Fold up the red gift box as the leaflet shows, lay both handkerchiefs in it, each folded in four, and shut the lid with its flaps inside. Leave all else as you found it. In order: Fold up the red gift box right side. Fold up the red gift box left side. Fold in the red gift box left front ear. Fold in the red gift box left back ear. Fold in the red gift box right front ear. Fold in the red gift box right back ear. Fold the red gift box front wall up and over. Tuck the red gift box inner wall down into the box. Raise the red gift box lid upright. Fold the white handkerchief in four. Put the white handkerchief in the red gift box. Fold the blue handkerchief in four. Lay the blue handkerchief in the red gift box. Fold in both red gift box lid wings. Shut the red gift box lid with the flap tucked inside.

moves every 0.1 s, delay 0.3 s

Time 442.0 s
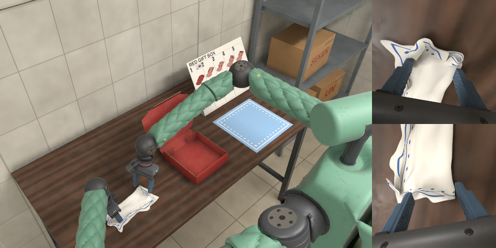C543 R454799471488596474410500544065e563706551 L429804442515598514430500572064e450729313

R500499504498483500500
R499499505498483501500
R499500504498483500500
R500501505498484500500
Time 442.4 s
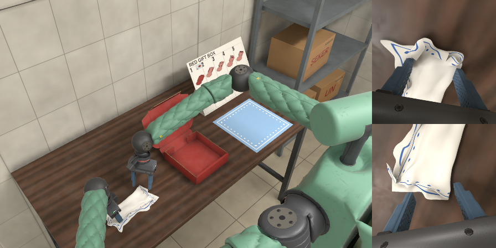C543 R454799473494595469402501521061e563712551 L429804442515598514430500572064e450729313

R500501504498485500496
R500502504498485500500
R499503503498485500495
R499503503498486501500
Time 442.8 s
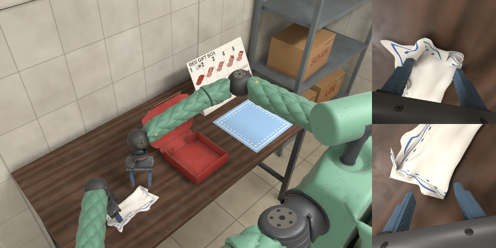C543 R453799475502594466400501497061e562717550 L429804442515598514430500572064e450729313

R500503503499487501500
hold
R501500500500497500500
R501499500
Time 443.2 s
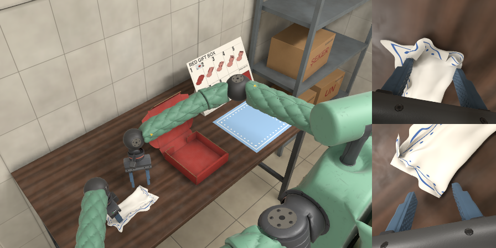C543 R452801477509593464403500476056e561722548 L429804442515598514430500572064e450729313

hold
hold
hold
R500501496
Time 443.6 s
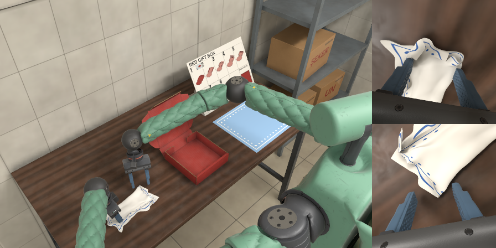C543 R452801477511593464405500469056e560723547 L429804442515598514430500572064e450729313

R500503493
R500505493
R501504496
R502504498
R502502499
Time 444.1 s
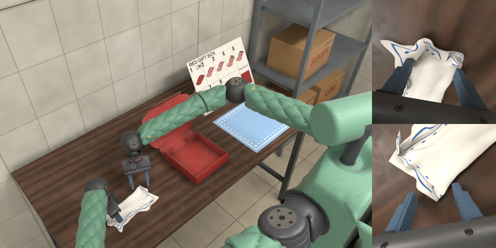C543 R452802476511593464405500469056e559724546 L429804442515598514430500572064e450729313

R501502500
R501501500500500500497
hold
hold
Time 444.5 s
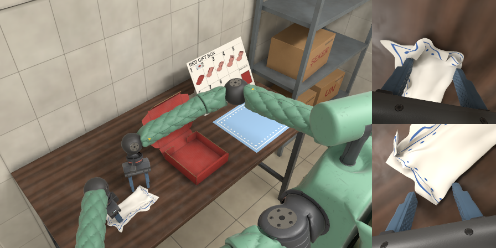C543 R452804475511593464405500469056e559725546 L429804442515598514430500572064e450729313

R501501500500500500494
hold
hold
hold
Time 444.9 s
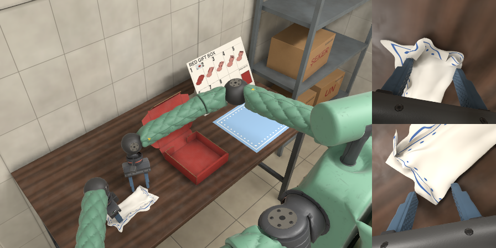C543 R452804475511593464405500469049e559725546 L429804442515598514430500572064e450729313

R502501500500500500494
hold
hold
hold
R502501500500500500494
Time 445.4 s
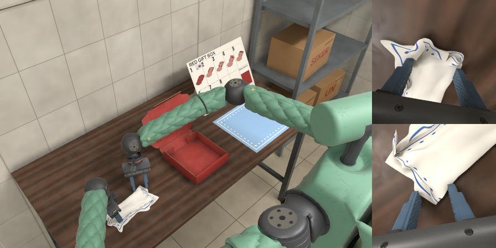C543 R451804475512593464405500469043e558725546 L429804442515598514430500572064e450729313

hold
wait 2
R501501499500500500493
hold
hold
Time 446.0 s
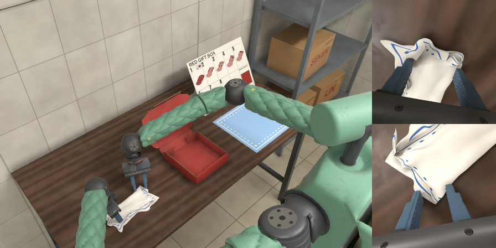C543 R452804475512593464405500469037e559725546 L429804442515598514430500572064e450729313

hold
R502501499500500500490
R502501499500500500490
R502501500500500500503
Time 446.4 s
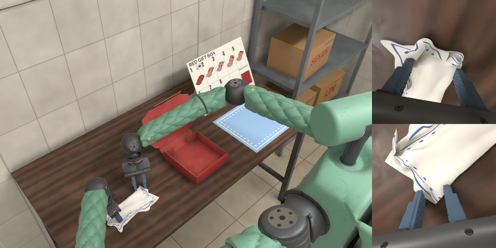C543 R451804475512593464405500469030e558725546 L429804442515598514430500572064e450729313

hold
R502501500500500500494
hold
hold
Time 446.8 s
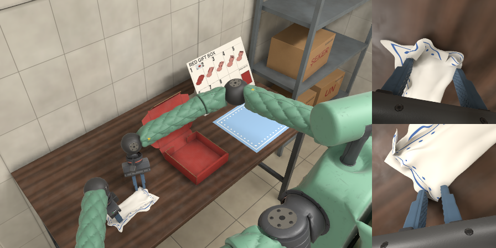C543 R451804475511593464405500469023e558725546 L429804442515598514430500572064e450729313

R502501499
R502501499500500500494
hold
hold
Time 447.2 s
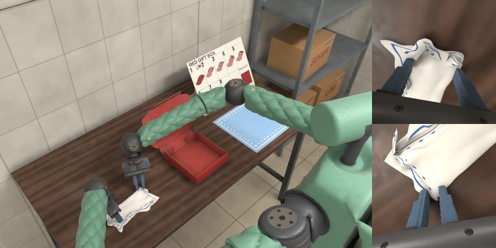C543 R451804475512593464405500469017e559725546 L429804442515598514430500572064e450729313

hold
R502501499500500500494
R502501499500500500494
hold
hold
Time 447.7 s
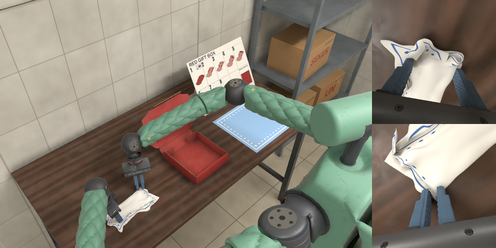C543 R451804475512593464405500470003e559725546 L429804442515598514430500572064e450729313

hold
hold
hold
hold
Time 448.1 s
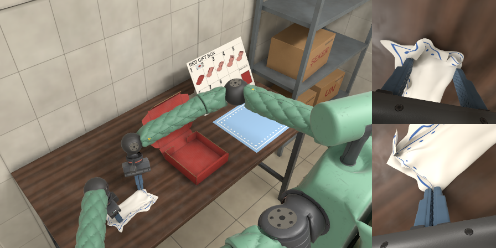C543 R451804475511593464405500470002e559725546 L429804442515598514430500572064e450729313

hold
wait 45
R502501499500500498500 L502498500
R502500499500499497500 L502496500
R502500499501499496500 L501493500
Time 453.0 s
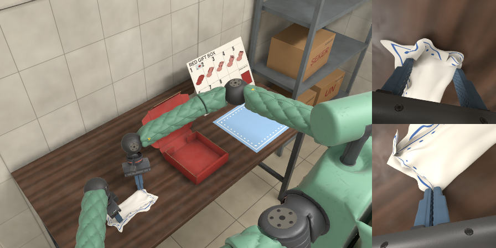C543 R451804475511593464405500470002e559725546 L429804442515598514430500572064e450729313

R502499499501499496500e488502486 L501490500
R502499500500499495500 L503488499501500503500
R502499500500499495500 L506487498503501506500
R502498500500499496500 L508488497504502508500
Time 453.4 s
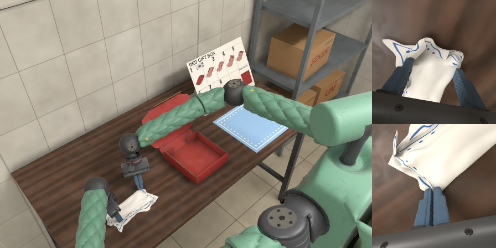C543 R451804475516592465405504469002e557725544 L429803442515598514430500572064e451729313

R502498500501499496500 L508487497504502509500
R502497500501499496500 L508488499504502509500
R502497500500499496500 L508490500504502509500
R501497501500499496500 L510493500502502509500
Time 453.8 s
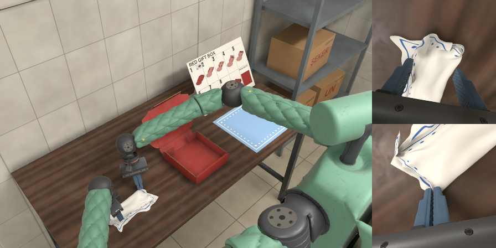C543 R452804475522591465406510467002e555724541 L431799441507598518432491573064e452727309

R502497500500499495500 L512494499500502509497
R501497500501499495500 L513495500498503510500
R502498500501499496500 L514496500496504510500
R501497500501499496500 L517497502495505509500
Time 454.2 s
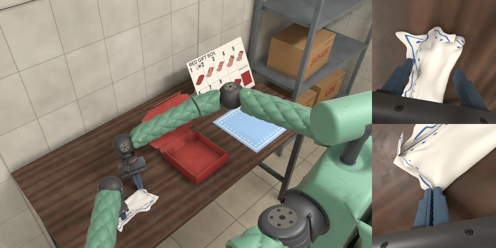C543 R452804475528590466407516466002e553725539 L435796441494597522436480574064e454725305

R502497501500500496500 L518497503495504509500
L519497504495504510500
R502498500500500499500 L520497505495504510500
L520497507495504509500
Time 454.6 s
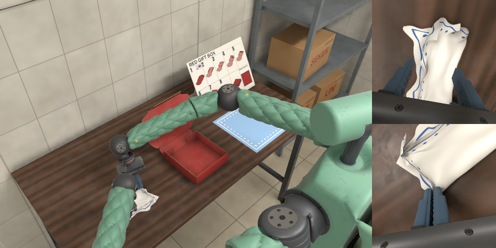C543 R452803475534588467409523465002e550725535 L440795442483597518443476579061e454725306

L520497509495504509500
R501499500 L518498511495504510500
L518498512495505509500
L517499513494504507500
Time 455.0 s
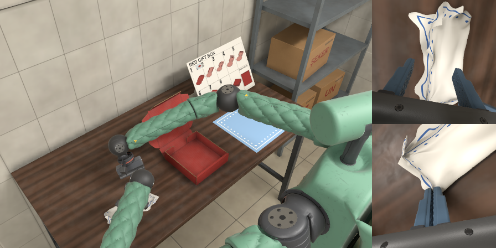C543 R452803475536587467409524465002e549725534 L448794444470595512452474584061e451727312

L517499514492504506497e487505535
L518500516491503504497
L518501517490503503500
L519503517490503503500
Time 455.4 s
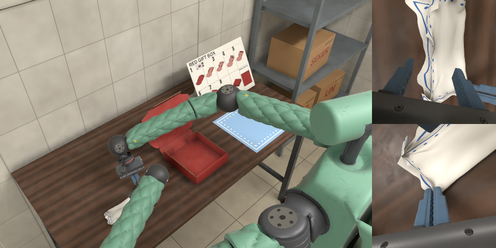C543 R452803475536587467409524465002e549725534 L455794449460591507460476588061e447731322

L519505516490503504500
L517506515491503503500
L515507515491503502500
L512510514492502502500
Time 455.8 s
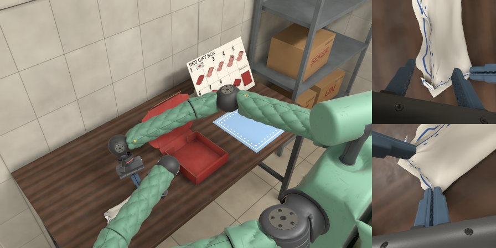C543 R452803475536587467409524465002e549725534 L462795456456589496465487593058e442733340

L509513514493502501500
L505509509495502500500
L503503503498501500500
hold
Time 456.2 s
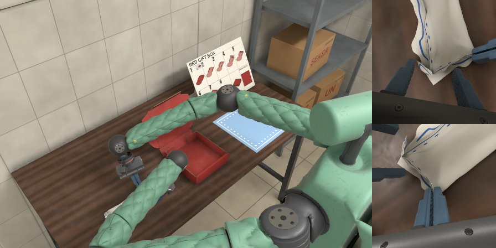C543 R452803475536587467409524465002e549725534 L467800462452587487469497595058e439737356

hold
hold
L499500500500500500503
L497502499
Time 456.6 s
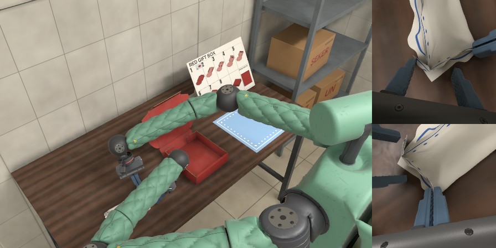C543 R452803475536587467409524465002e549725534 L467802463452587485470500595058e439738360

L497503499
L498502499
L499501499
L500501500
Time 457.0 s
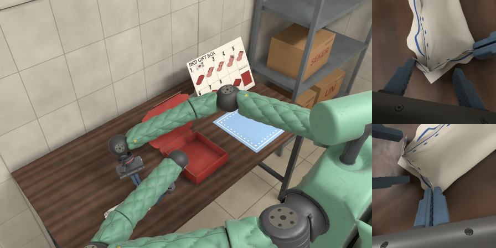C543 R452803475536587467409524465002e549725534 L466803463452587485470500595061e439738360

L501501500
L502501500
hold
hold
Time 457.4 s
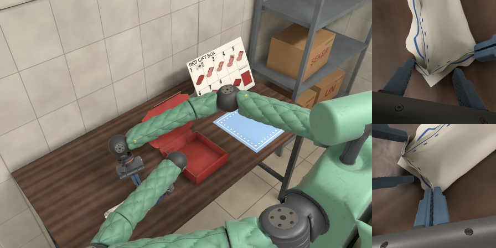C543 R452803475536587467409524465002e549725534 L466804463452587485470500595061e439739359

L502499500500500500493
hold
hold
hold
L501499500500500500494
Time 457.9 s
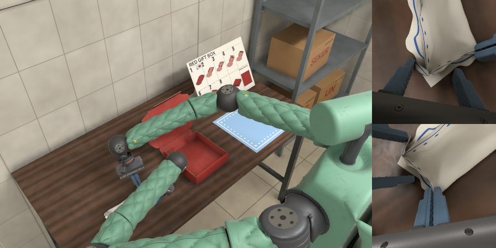C543 R452803475536587467409524465002e549725534 L466804463452586485470500595058e439739359

hold
L501499500500500500494
hold
L501499500500500500490
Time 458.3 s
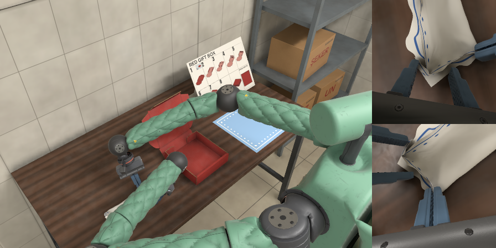C543 R452803475536587467409524465002e549725534 L466804463452587485470500595048e439739359

L501499500500500500490
L501499500500500500504
hold
L501499500500500500497
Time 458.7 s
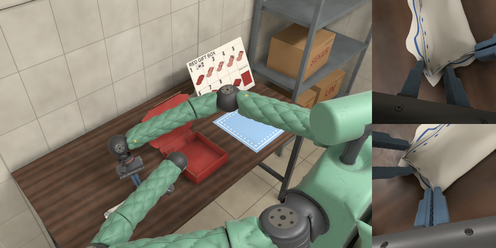C543 R452803475536587467409524465002e549725534 L466804463452587485470500595032e439739359

hold
hold
hold
L502499500500500500492
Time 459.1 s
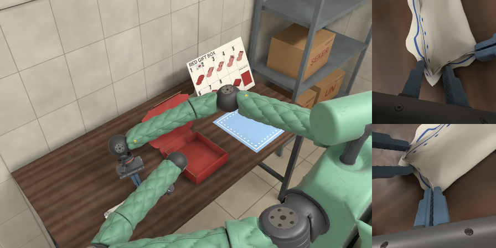C543 R452803475536587467409524465002e549725534 L466804463452587485470500595029e439739359

hold
L501499500500500500495
hold
L501499500500500500493
hold
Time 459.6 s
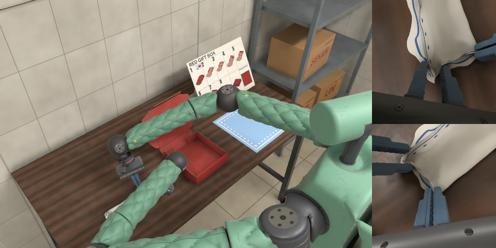C543 R452803475536587467409524465002e549725534 L466804463452587485470500595021e439739359

L501499500500500501495
L501499499500500501495
hold
hold
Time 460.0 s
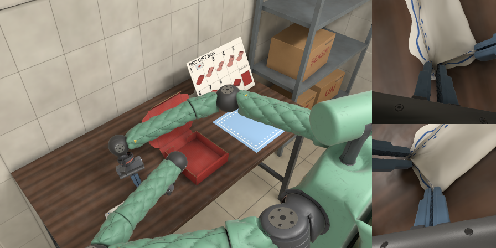C543 R452803475536587467409524465002e549725534 L466804463453587485470500595010e439739359

hold
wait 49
R500493499503500498500 L501490499503500497500
R500487497506500496500 L500481497507500494500
R499480495508500495500 L498475496510500493500e501486471
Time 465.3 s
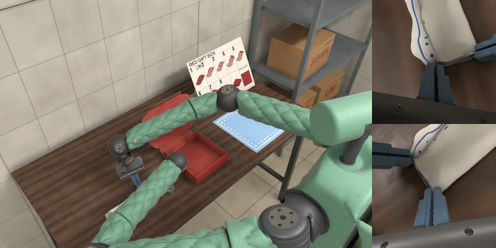C543 R452803475536587467409524465002e549725534 L466804463452586485470500595002e439739359

R499476494509500494500 L498475495511500492500e503488470
R498475495509500493500 L498475496511500492500e504490468
R497473496509500493500 L498474496512500491500
R497472496509500494500 L497472496513501490500
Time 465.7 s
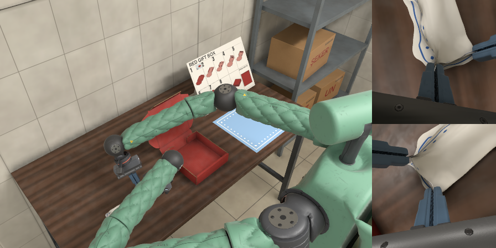C543 R451798474541588475411532468002e546721530 L465797462459591494470492595002e440736351

R497470495509501494500 L496470494513502490500
R496467495508504494500 L494467492514504489500
R496466494506507495500e486490473 L493466491514506488500
R496464495504509496500e490489478 L492464491514509488500
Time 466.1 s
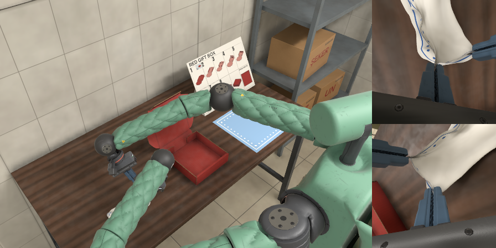C543 R449787472549586486415545473002e541713522 L463787460472595511468480593002e442731336

R498465496503510497500 L492465491513511489500
R500465499502512498500 L493464492511512490500
R502468500500512500500 L496467495507512492500
R508467505499513501500 L502467501504513495500
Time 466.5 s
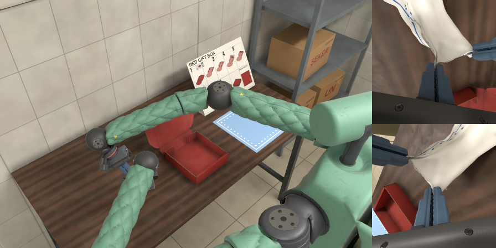C543 R447773470554583487416552486002e538706515 L460773456490594531473467591002e448725317

R515466510499514501500 L507466506502514497500
R523465517499515501500 L515465512501515498500
R529465522499516501500e527482537 L521465516501516498500
R535467526499517501500e534481542 L526467521501517498500e487496530
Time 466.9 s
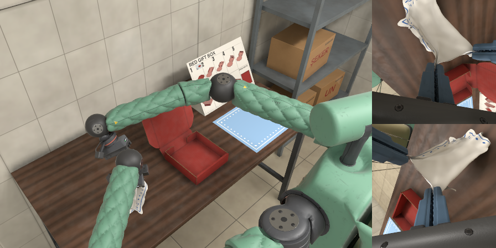C543 R448760470551583478415553501002e541699519 L458760455506591541486460591002e453721307

R536471525499516501500 L526472521500516499500
R525481517499510500500 L518481514500510499500
R510492506500504500500 L508493505
hold
